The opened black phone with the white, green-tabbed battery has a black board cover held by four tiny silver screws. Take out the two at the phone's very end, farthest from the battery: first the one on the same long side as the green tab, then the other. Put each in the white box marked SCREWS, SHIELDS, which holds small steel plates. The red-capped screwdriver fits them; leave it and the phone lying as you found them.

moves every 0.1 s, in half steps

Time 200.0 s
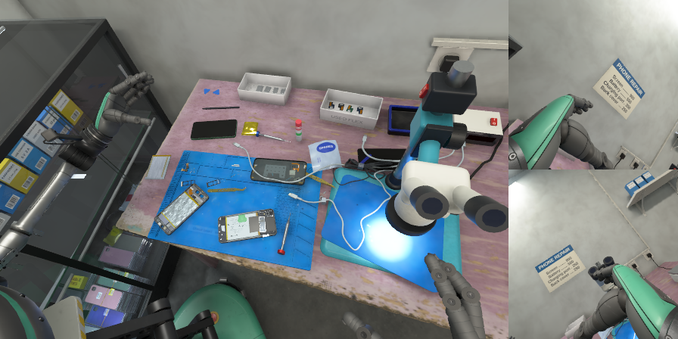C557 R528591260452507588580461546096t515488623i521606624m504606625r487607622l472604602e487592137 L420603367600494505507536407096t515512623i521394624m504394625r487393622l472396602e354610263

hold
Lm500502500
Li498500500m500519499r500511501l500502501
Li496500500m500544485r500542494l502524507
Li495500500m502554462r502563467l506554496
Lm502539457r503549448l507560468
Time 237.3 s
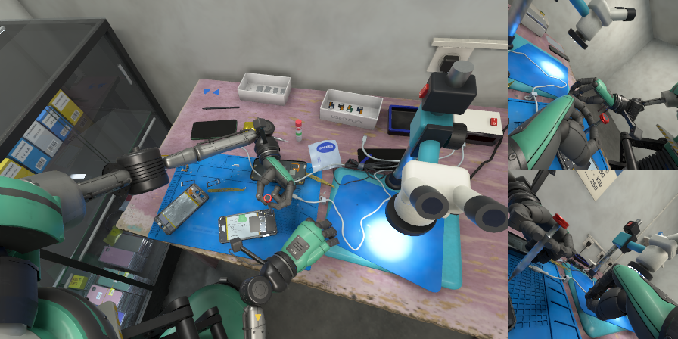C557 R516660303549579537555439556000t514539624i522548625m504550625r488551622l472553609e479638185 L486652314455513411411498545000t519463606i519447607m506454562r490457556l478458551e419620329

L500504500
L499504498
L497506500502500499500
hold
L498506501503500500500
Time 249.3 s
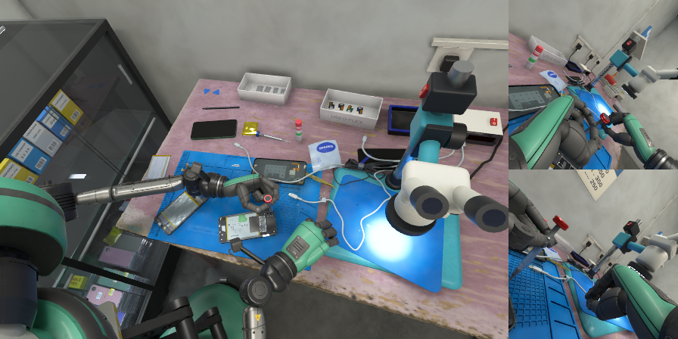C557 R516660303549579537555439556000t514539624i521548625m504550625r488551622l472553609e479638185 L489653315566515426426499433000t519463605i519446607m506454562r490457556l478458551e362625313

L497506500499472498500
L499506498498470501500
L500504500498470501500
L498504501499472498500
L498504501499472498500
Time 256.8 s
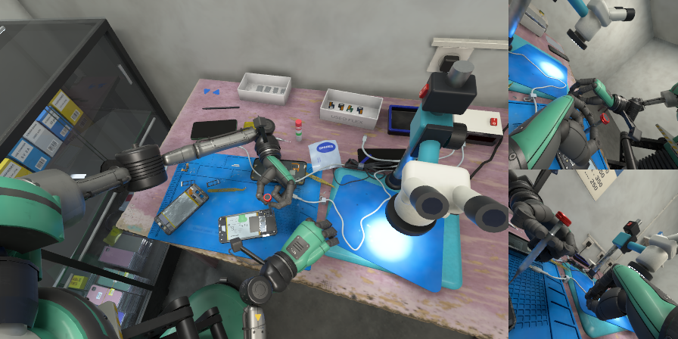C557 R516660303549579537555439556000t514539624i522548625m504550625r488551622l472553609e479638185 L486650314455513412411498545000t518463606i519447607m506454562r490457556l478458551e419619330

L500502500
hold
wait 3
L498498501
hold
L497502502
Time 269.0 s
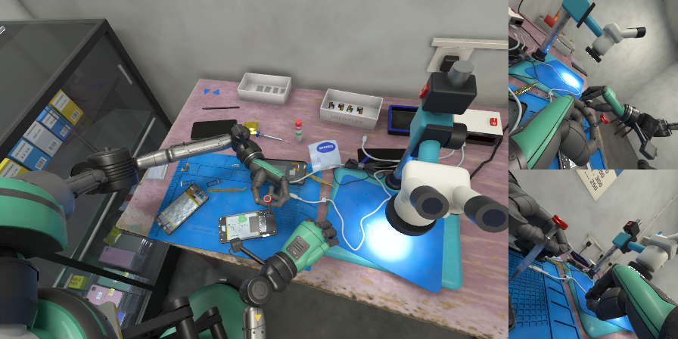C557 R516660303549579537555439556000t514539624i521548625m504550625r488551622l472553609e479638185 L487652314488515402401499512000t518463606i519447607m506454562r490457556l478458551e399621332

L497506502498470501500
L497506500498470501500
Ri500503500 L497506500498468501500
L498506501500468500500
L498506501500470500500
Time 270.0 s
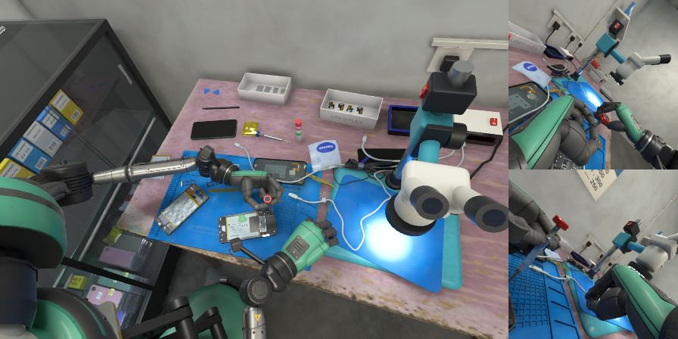C557 R516660303549579537555439556000t514539624i521548625m504550625r488551622l472553609e479638185 L489652315542514410410499457000t518463606i519447607m506454562r490457556l478458551e372622325

L498506501499468498500
L498506501499470498500
L498506501498470501500
L498506501498468501500
L497506500499468498500
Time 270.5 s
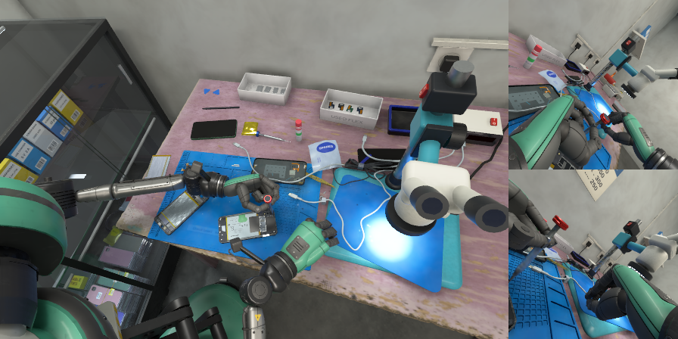C557 R516660303549579537555439556000t514539624i522548625m504550625r488551622l472553609e479638185 L489653315566514426425499434000t518463606i519447607m506454562r490457556l478458551e363624316

L499506498499470498500
L500506500500470500500
L498506501498470501500
Ri500502500 L498506501498468501500
L498506501500468500500
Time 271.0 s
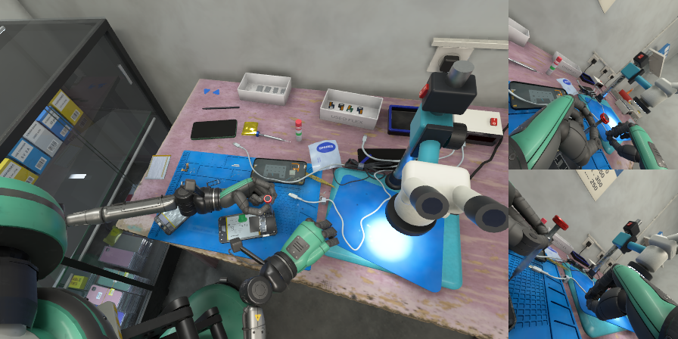C557 R516660303549579537555439556000t514539624i521548625m504550625r488551622l472553609e479638185 L490653316583514447446499416000t518463606i519447607m506454562r490457556l478458551e358628303

L498506501499470498500
L498506501499470498500
L498506501500468500500
L498506501498470501500
L498506501498474501500
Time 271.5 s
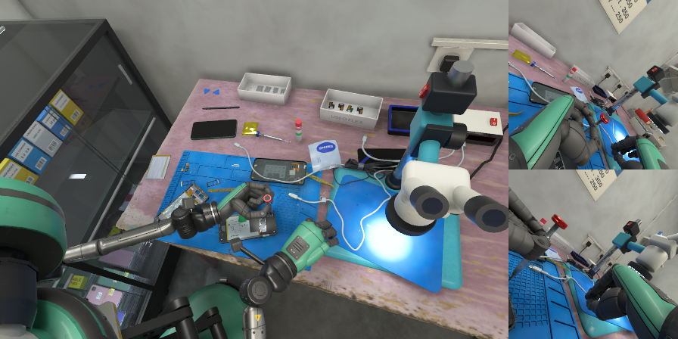C557 R516660303549579537555439556000t514539624i521548625m504550625r488551622l472553609e479638185 L490653317595514471471499404000t518463606i519447607m506454562r490457556l478458551e359634283

L498506501500480500500
L498506501500488500500
hold
Ri501502500
hold
L501506502
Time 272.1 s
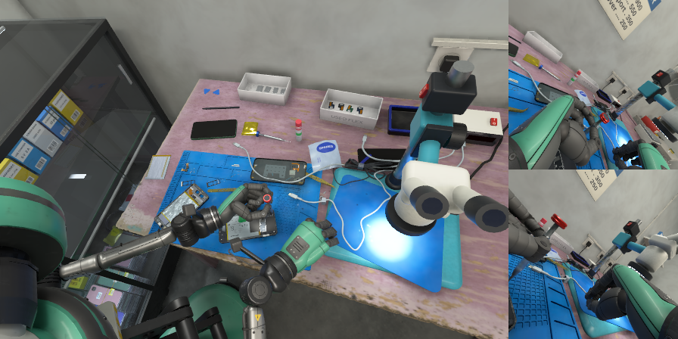C557 R516660303549579537555439556000t514539624i522548625m504550625r488551622l472553609e479638185 L490653317596514477477499403000t518463606i519447607m506454562r490457556l478458551e361635273

L501502502
L500500500
L498496501
L498492501
L501488502499508498500
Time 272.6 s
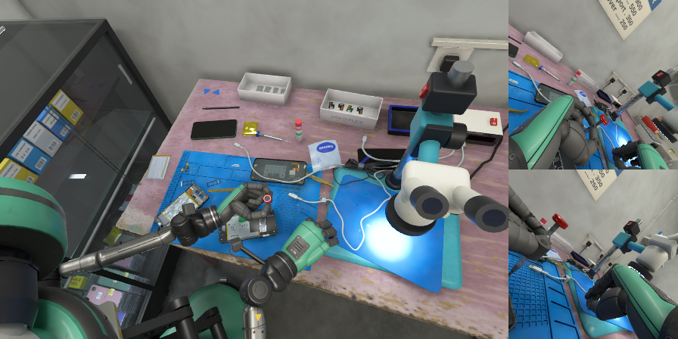C557 R516660303549579537555439556000t514539624i522548625m504550625r488551622l472553609e479638185 L490652317596514478478499403000t517463606i519446607m506454562r490457556l478458551e360635275

L501488502500518500500
L501490502500526500500
L500492500500534500500
Ri500502500 L502496499500538500500
L502498499500538500500
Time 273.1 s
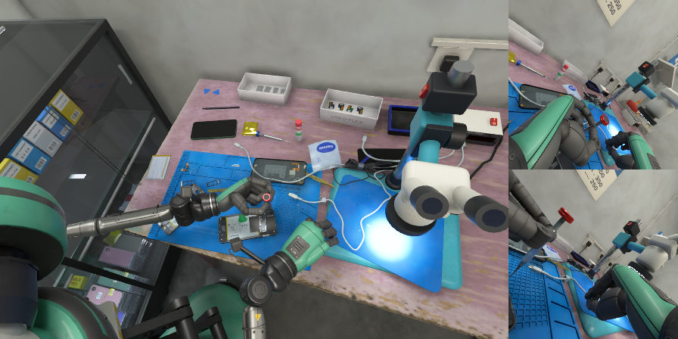C557 R516660303549579537555439556000t514539624i522548625m504550625r488551622l472553609e479638185 L490650316587514453453498412000t517463606i519446607m506454562r490457556l478458551e356629298

L500498500500536500500t503484490i503514491
L501498502500536500500e513472571
L501500502501536502500e519476565
L501500502501538502500
L501500502501538502500e529492541
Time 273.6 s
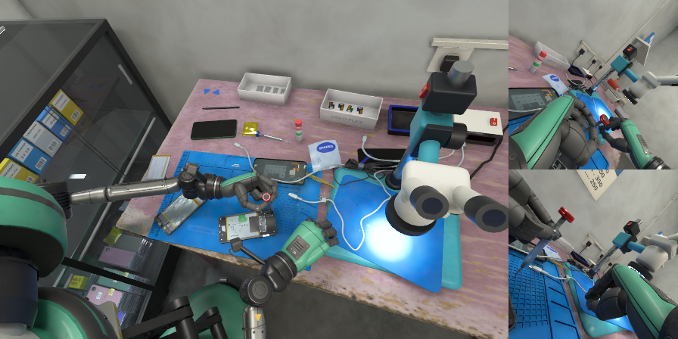C557 R516660303549579537555439556000t514539624i522548625m504550625r488551622l472553609e479638185 L489650315566514426426498433000t517463606i519446608m506454562r490457556l478458551e361623316

L501498502500536500500
L500500500498536501500
L500500500501536502500
L501500502501536502500
L503500500500536500500
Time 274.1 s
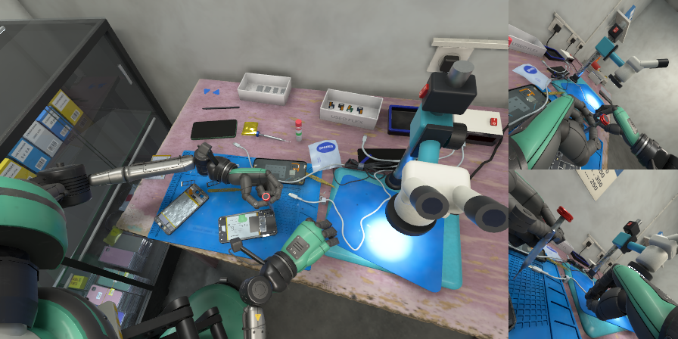C557 R516660303549579537555439556000t514539624i522548625m504550625r488551622l472553609e479638185 L488649315537513408408498462000t517463606i519446608m506454562r490457556l478458551e371622325

L503498500500536500500e555494530
L502498499501538502500
L501498502501538502500
L500500500500536500500
L502500499500536500500
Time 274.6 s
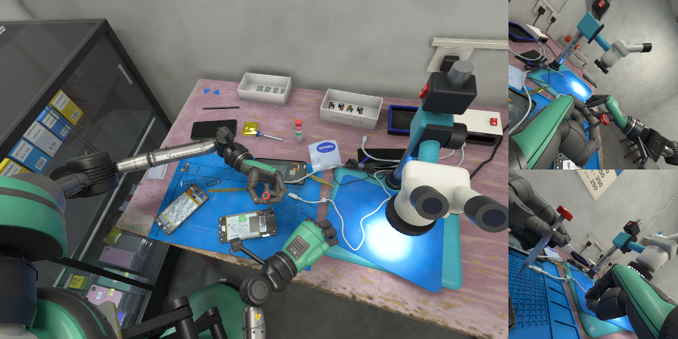C557 R516660303549579537555439556000t514539624i522548625m504550625r488551622l472553609e479638185 L487649315504513401400498496000t517463606i519446608m506454562r490457556l478458551e388622331

L502498499501536502500
L502498499501536502500
L502498499500538500500
L503498498500538500500
L502498499501536502500e574482504
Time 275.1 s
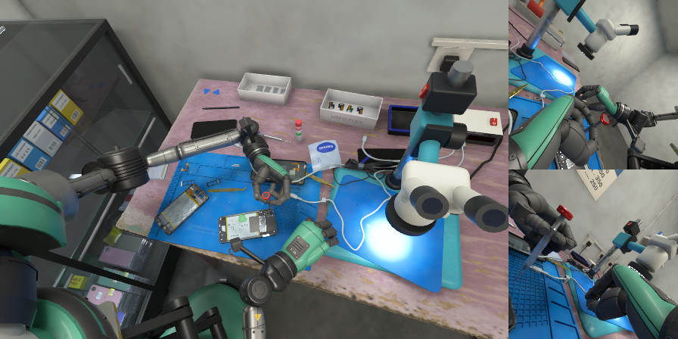C557 R516660303549579537555439556000t514539624i522548625m504550625r488551622l472553609e479638185 L487649314469512406405498531000t517463606i519446608m506454562r490457556l478458551e408621331

L500502497500528500500
L500504500502520499500
L500506500
L500506500
L499506498
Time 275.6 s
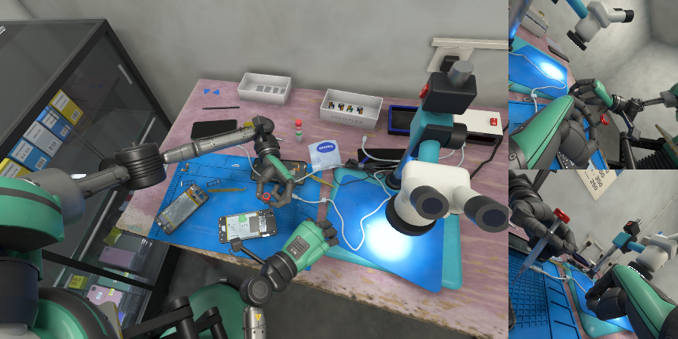C557 R516660303549579537555439556000t514539624i522548625m504550625r488551622l472553609e479638185 L486650315455513412411498545000t517463605i519446608m506454562r490457556l478458551e418618331

L500504500500500500500
hold
Lt504484491i503515490
hold
hold
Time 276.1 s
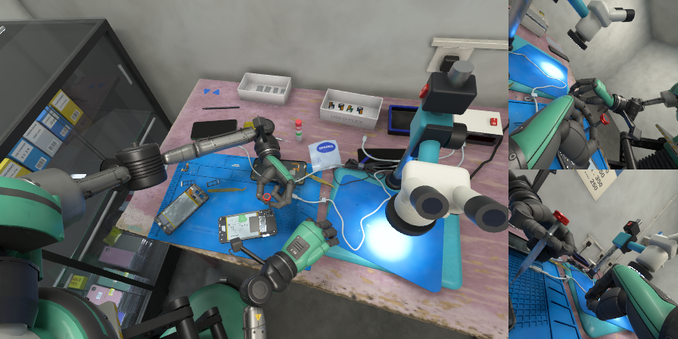C557 R516660303549579537555439556000t514539624i522548625m504550625r488551622l472553609e479638185 L486651315455513412411498545000t518463606i519446608m506454562r490457556l478458551e419618331

hold
L496498501
L491498501
L493500500
L496504501
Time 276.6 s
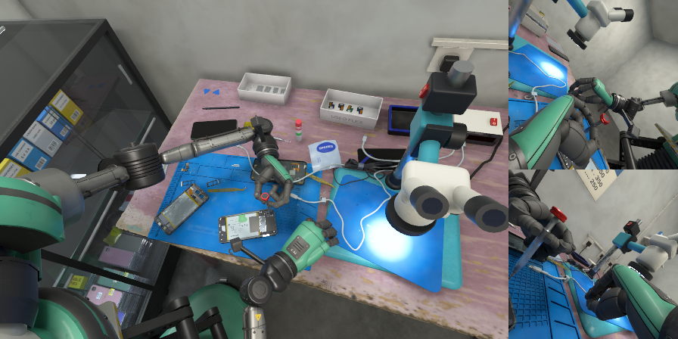C557 R516660303549579537555439556000t514539624i522548625m504550625r488551622l472553609e479638185 L485651315455513412411498545000t518463606i519446608m506454562r490457556l478458551e417618331

L497504500
L499504498
L502506499
L502506499
Re506496501 L505506497
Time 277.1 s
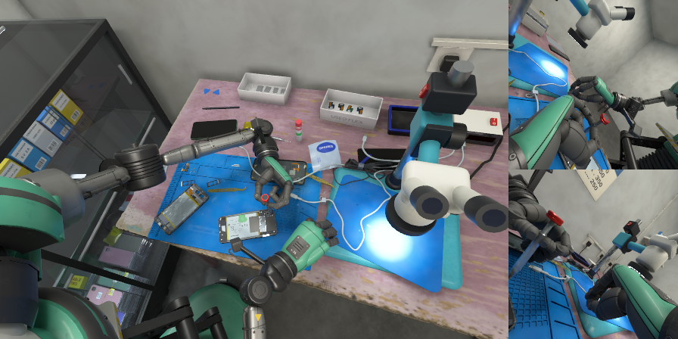C557 R516660303549579537555439556000t514539624i522548625m504550625r488551622l472553609e479638185 L485652315455513411411499545000t518463606i519446608m506454562r490457556l478458551e418619331

L508506497503500500500
hold
hold
L500504500500500500500
hold
hold
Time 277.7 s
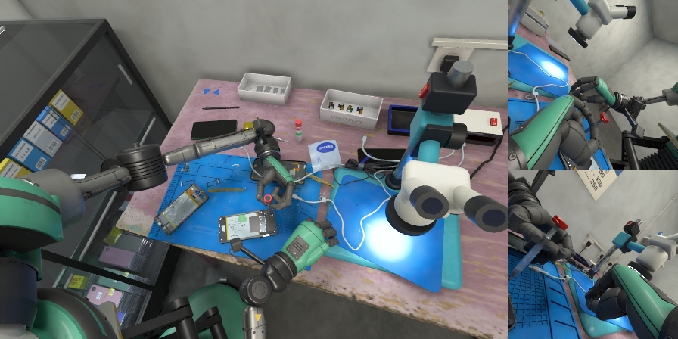C557 R516660303549579537555439556000t514539624i522548625m504550625r488551622l472553609e480638185 L486652314455514412411498545000t519463606i519446608m506454562r490457556l478458551e419618330

Ri500502500 L497500500
L497496500
L500494500
L501492502
hold
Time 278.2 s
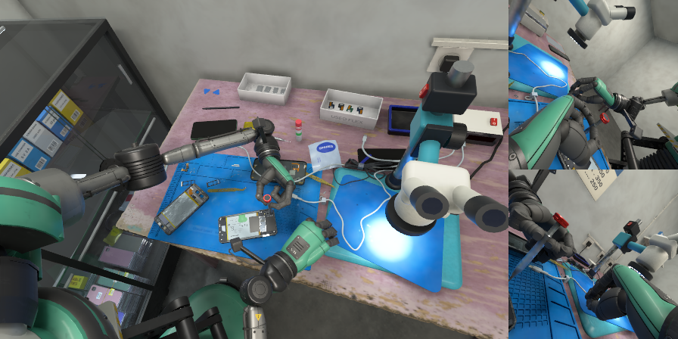C557 R516660303549579537555439556000t514539624i521548625m504550625r488551622l472553609e480638185 L486651314455514412411498545000t519463606i519446608m506454562r490457556l478458551e418618331

L500496500498500501500
Ri501502500
L501500502
hold
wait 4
L499500498
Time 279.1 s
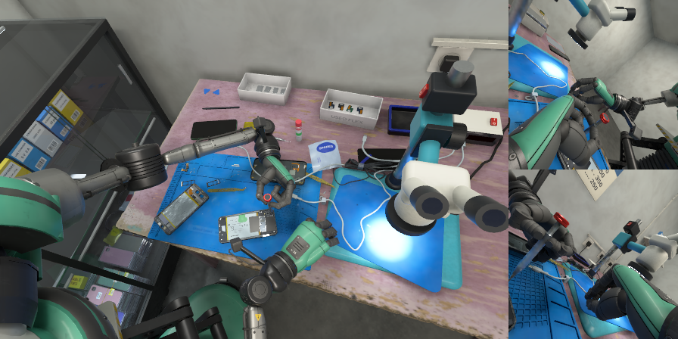C557 R516660303549579537555439556000t514539624i522548625m504550625r488551622l472553609e480638185 L486651315455513412411498545000t519463606i519446608m506454562r490457556l478458551e419618330

L500500497
hold
L500502500
hold
L499502498
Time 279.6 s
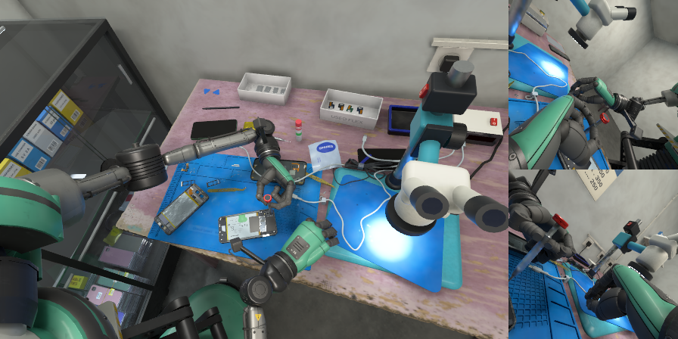C557 R516660303549579537555439556000t514539624i522548625m504550625r488551622l472553609e480638185 L486652314455513412411498545000t519463606i519446608m506454562r490457556l478458551e419618330

Ri500502500 L499502498
L500504500
L500506500
L497506500502500499500
L497506500
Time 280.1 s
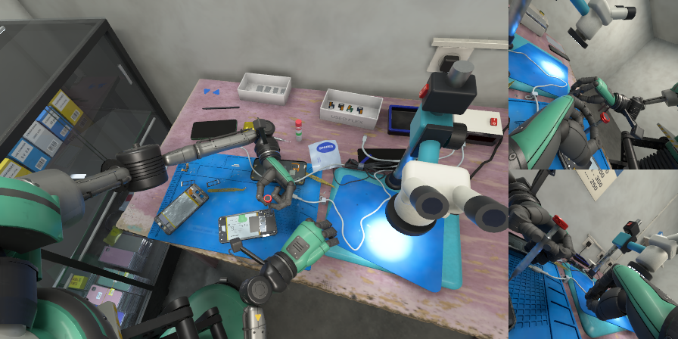C557 R516660303549579537555439556000t514539624i522548625m504550625r488551622l472553609e480638185 L486652314455514412411499545000t519463606i519446608m506454562r490457556l478458551e419618330

hold
hold
L500506500500492500500
L498506501500484500500
L497506502500478503500
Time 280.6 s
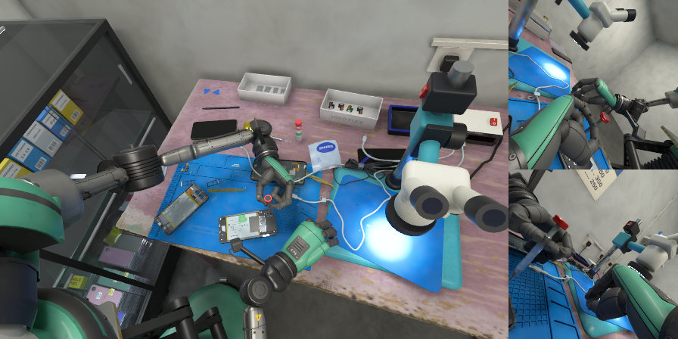C557 R516660303549579537555439556000t514539624i522548625m504550625r488551622l472553609e480638185 L486652314460515409408499540000t520463606i519446608m506454562r490457556l478458551e415619331

L497506500498472501500t501485491i503515489
L497506500498470501500e431508507
L497506502500470500500
L497506502500470500500
L497506500498470501500
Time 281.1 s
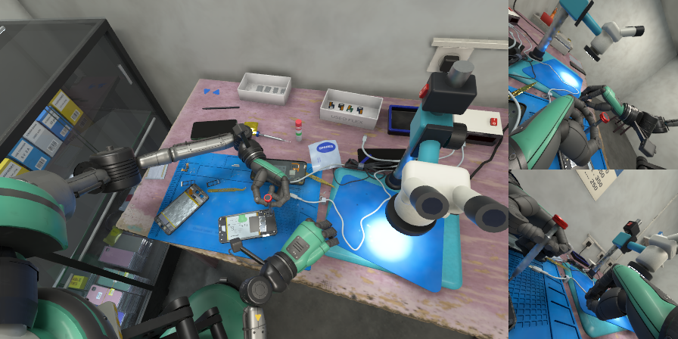C557 R516660303549579537555439556000t514539624i522548625m504550625r488551622l472553609e480638185 L487652314485515402401499515000t519463605i519446607m506454562r490457556l478458551e399621332

L497506500498468501500
L497506500498468501500
L496506501498470501500
L497506502498470501500
L498506501500470500500
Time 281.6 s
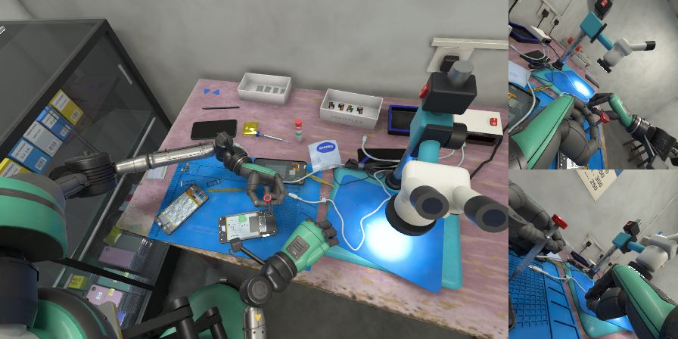C557 R516660303549579537555439556000t514539624i522548625m504550625r488551622l472553609e480638185 L488652314513514402401499487000t519463605i519446607m506454562r490457556l478458551e384622330

L497506500500470500500
L497506500498468501500
L499506498498468501500
L499506498500470500500e459510465
L497506500500470500500
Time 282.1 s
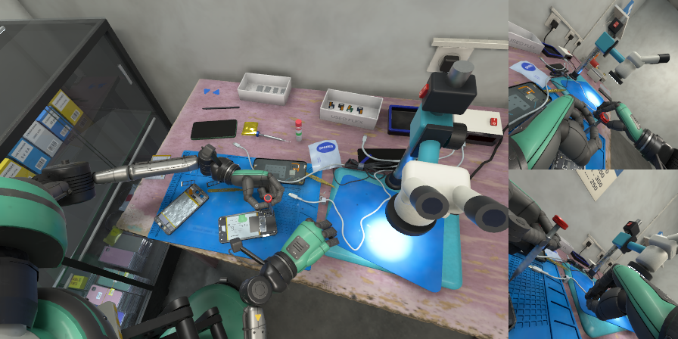C557 R516660303549579537555439556000t514539624i522548625m504550625r488551622l472553609e480638185 L489652315540514409408499460000t519463605i519446607m506454562r490457556l478458551e372622324

L497506500498470501500
L499506498497470500500
L499506498499470498500t500485492
L497506500500468500500
L497506500498468501500
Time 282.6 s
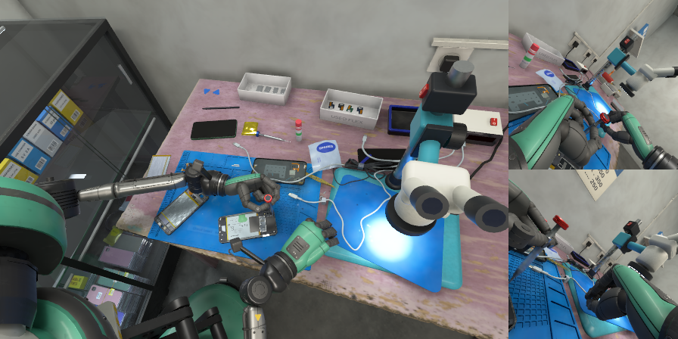C557 R516660303549579537555439556000t514539624i522548625m504550625r488551622l472553609e480638185 L489653315563514424423499436000t519463605i519446607m506454562r490457556l478458551e363625315

L497506500498470501500
L497506500499470498500
Ri500502500 L497506500499470498500
L500506500500468500500
L500506500500468500500
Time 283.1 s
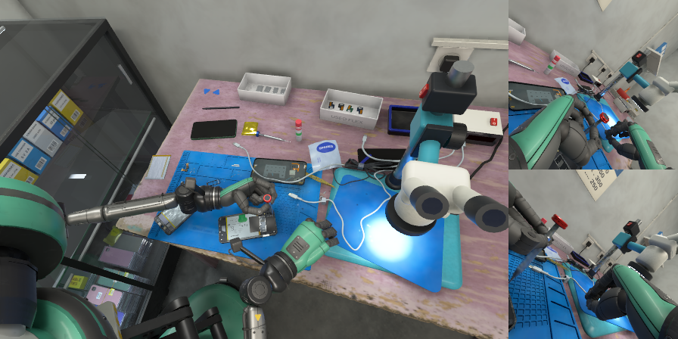C557 R516660303549579537555439556000t514539624i521548625m504550625r488551622l472553609e480638185 L490653316582514444444499417000t519463605i519446607m506454562r490457556l478458551e358629301

L497506500498470501500
L497506500498470501500
L498506501500468500500
Ri501502500 L498506501500470500500
L498506501499474498500
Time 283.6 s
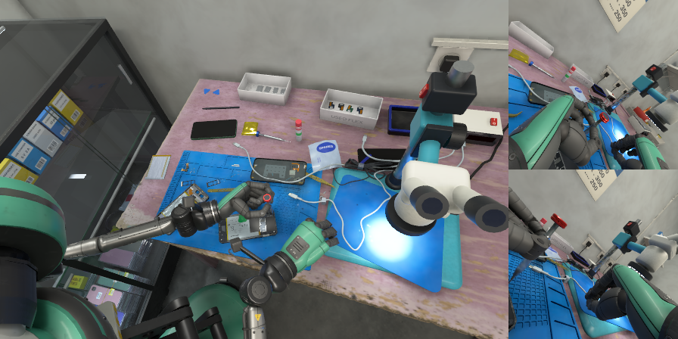C557 R516660303549579537555439556000t514539624i522548625m504550625r488551622l472553609e480638185 L490653317594514469469499405000t519463605i519446607m506454562r490457556l478458551e359634282

Ri500503500 L498506501499480498500
L500506500498488501500
hold
hold
Ri501502500
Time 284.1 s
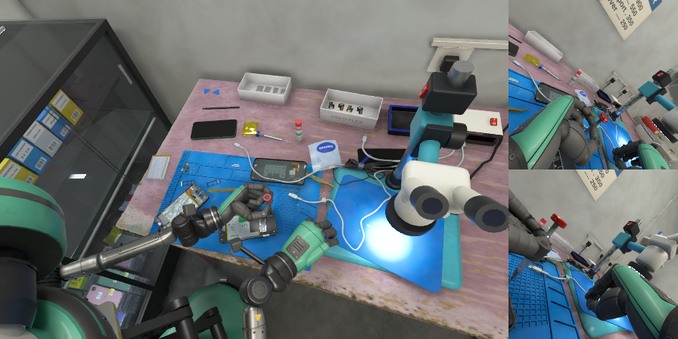C557 R516660303549579537555439556000t514539624i521548625m504550625r488551622l472553609e480638185 L490653317597514478478498403000t519463605i519446607m506454562r490457556l478458551e361635273

hold
L500502500
L498500501
L498496501
L500492500500502500500
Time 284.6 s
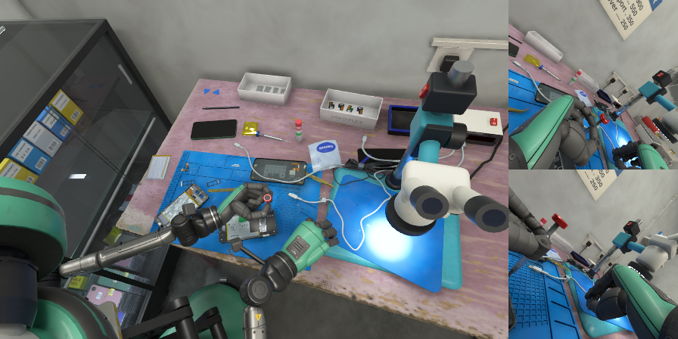C557 R516660303549579537555439556000t514539624i522548625m504550625r488551622l472553609e480638185 L490652317596514478478498403000t517463605i519446607m506454562r490457556l478458551e361635274

L500488500500508500500
L500488500500516500500
L500490500500526500500
L500492500500534500500
L501496502500538500500
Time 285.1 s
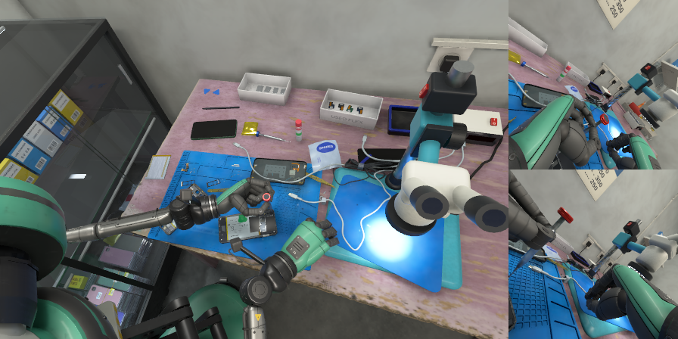C557 R516660303549579537555439556000t514539624i522548625m504550625r488551622l472553609e480638185 L489650316589514457457498410000t517463606i519446607m506454562r490457556l478458551e356630293

L501498502500538500500
L500500500500538500500e507472576
Ri500502500 L498500501500536500500
L500500503500536500500
L501500502501538502500e524488549
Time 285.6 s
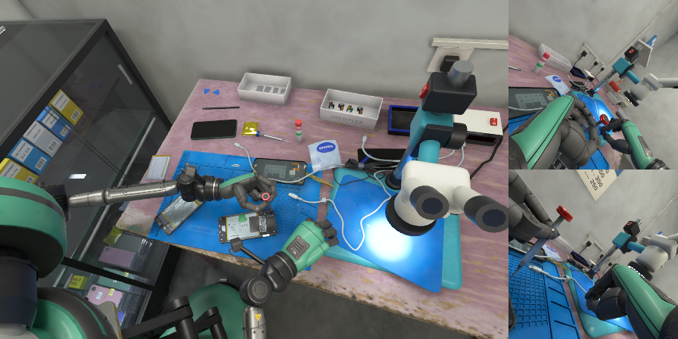C557 R516660303549579537555439556000t514539624i522548625m504550625r488551622l472553609e480638185 L489649316569513429428498430000t517463606i519446607m506454562r490457556l478458551e359624313

L501500502501538502500
L500500500501536502500
L500498500500536500500
L500500500500536500500
L501500502501536502500
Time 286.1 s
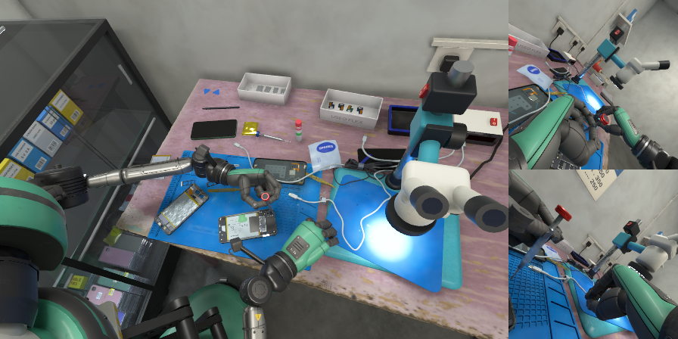C557 R516660303549579537555439556000t514539624i522548625m504550625r488551622l472553609e480638185 L488649315541513410409498459000t517463606i519446607m506454562r490457556l478458551e368622323

L501500502501536502500
L500498500500536500500
L500498500500536500500
L500498500501538502500e562494525
L501500502501538502500
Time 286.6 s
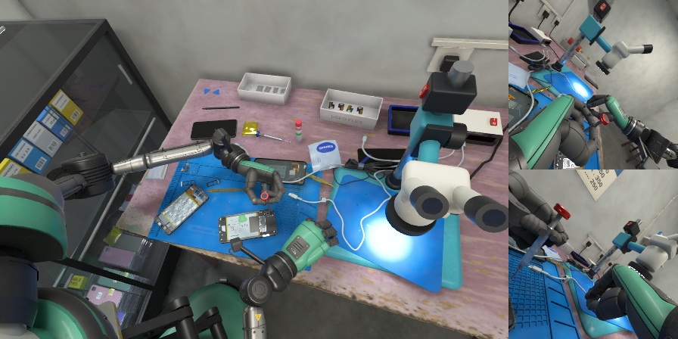C557 R516660303549579537555439556000t514539624i522548625m504550625r488551622l472553609e480638185 L487649315507513401400498493000t517463606i519446607m506454562r490457556l478458551e383622330

L501500502500536500500
L502500499500536500500
L500498497501536502500
L500498497501536502500
L502498499500538500500
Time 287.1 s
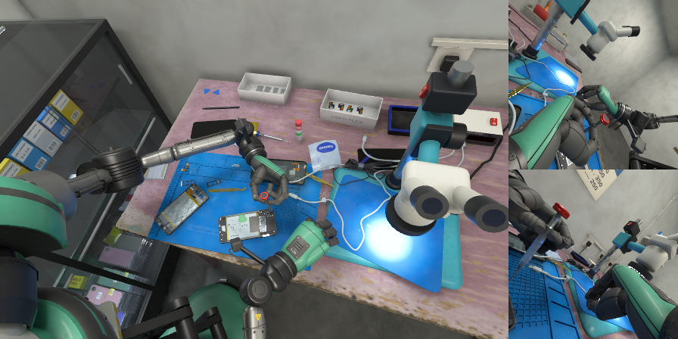C557 R516660303549579537555439556000t514539624i522548625m504550625r488551622l472553609e480638185 L485649315473513404404498527000t517463606i519446607m506454562r490457556l478458551e402621332

L502498499500536500500e576482503
L502500499500528500500
L500504500502520499500
L499506498
L499508498500504500500
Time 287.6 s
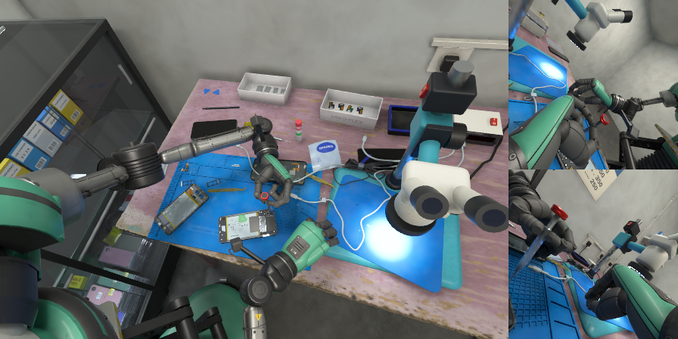C557 R516660303549579537555439556000t514539624i522548625m504550625r488551622l472553609e480638185 L485650315455513411411499545000t517463605i519446607m506454562r490457556l478458551e417618331

hold
L500504500
hold
hold
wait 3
Lt503485492
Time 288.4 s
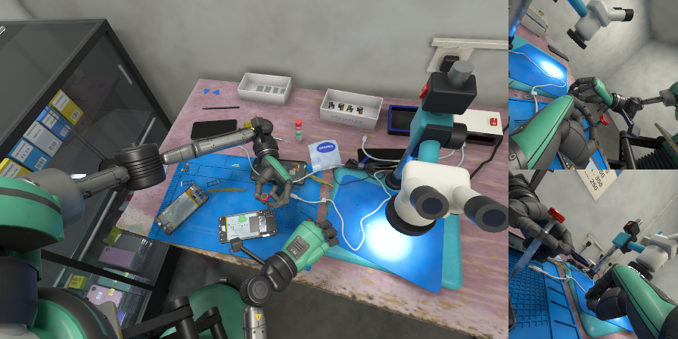C557 R516660303549579537555439556000t514539624i522548625m504550625r488551622l472553609e480638185 L485651315455513412411499545000t517463606i519446607m506454562r490457556l478458551e418618331

L498500501
hold
L501502502
L500502500
L500502500
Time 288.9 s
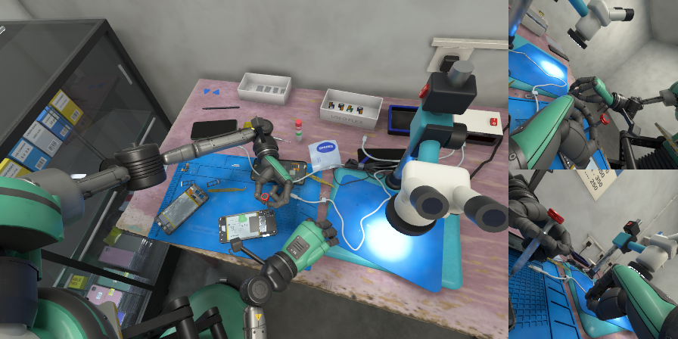C557 R516660303549579537555439556000t514539624i522548625m504550625r488551622l472553609e480638185 L485651315455513412411499545000t517463606i519446607m506454562r490457556l478458551e418618331

L500504500
L502504499
L504506495503500500500
L505508494
hold
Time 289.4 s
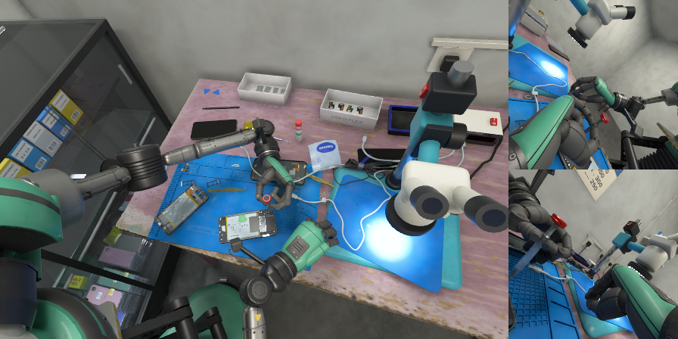C557 R516660303549579537555439556000t514539624i522548625m504550625r488551622l472553609e480638185 L486652314455514412411498545000t519463606i519446607m506454562r490457556l478458551e419618330

hold
L500506500
L500506500500500500500
hold
L500506500500498500500
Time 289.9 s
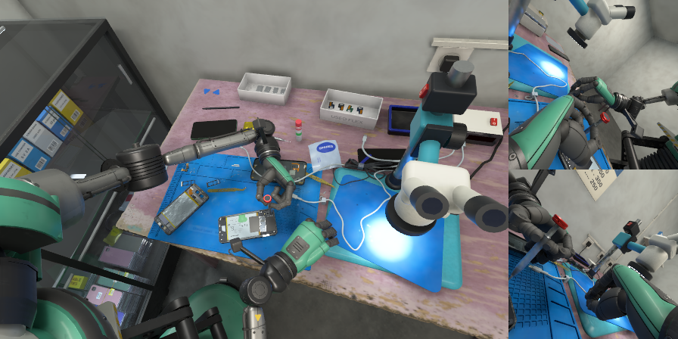C557 R516660303549579537555439556000t514539624i522548625m504550625r488551622l472553609e480638185 L486652314455514412411499545000t519463606i519446607m506454562r490457556l478458551e419618330

L498506501500492500500
L497506500501484502500
L497506500500478503500
Ri500502500 L497506500498472501500
L498506501498470501500
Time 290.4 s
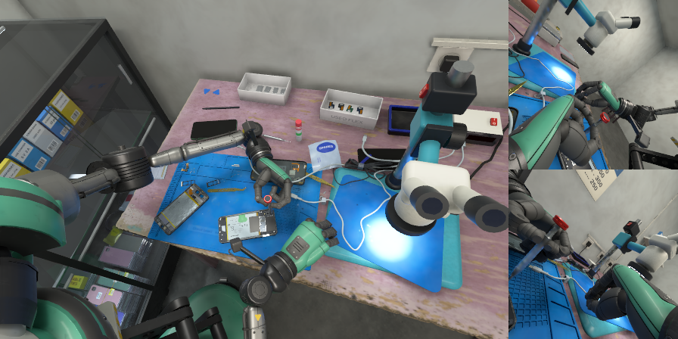C557 R516660303549579537555439556000t514539624i521548625m504550625r488551622l472553609e480638185 L486652314472515405404499528000t519463606i519446607m506454562r490457556l478458551e409621331

L498506501500470500500
L498506501500468500500e435504502
Ri501502500 L497506500498468501500
L496506501498470501500
L497506500497470500500
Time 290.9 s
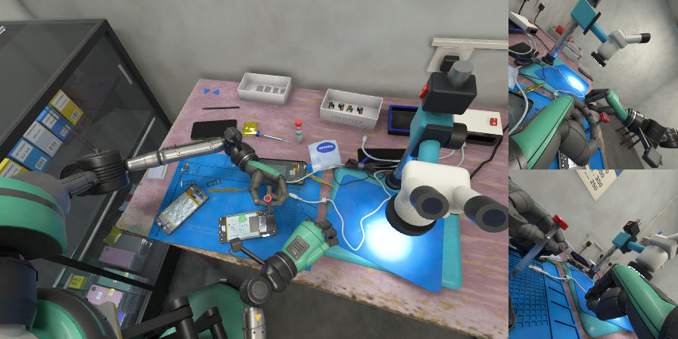C557 R516660303549579537555439556000t514539624i522548625m504550625r488551622l472553609e480638185 L487652314499515401400499501000t519463606i519446607m506454562r490457556l478458551e392622331

Ri500503500 L498506501499470498500
L498506501500468500500
L497506500498468501500
L497506500498470501500e450496488
L497506500500470500500
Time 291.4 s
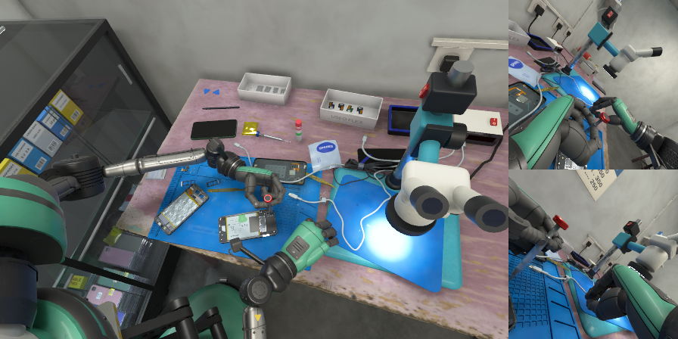C557 R516660303549579537555439556000t514539624i522548625m504550625r488551622l472553609e480638185 L488652315527515405404499473000t519463606i519446607m506454562r490457556l478458551e378621329

L499506498498470501500
L499506498497470500500
L497506500499468498500e461518459
L497506500500468500500
L497506500500470500500
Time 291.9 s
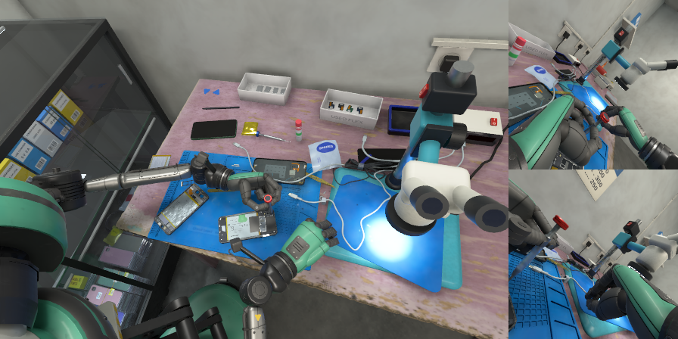C557 R516660303549579537555439556000t514539624i522548625m504550625r488551622l472553609e480638185 L489653315552515416415499447000t519463606i519446607m506454562r490457556l478458551e367623321

L500506500497470500500
L500506500497468500500
L497506500500468500500
L497506500500470500500
L497504500499470498500
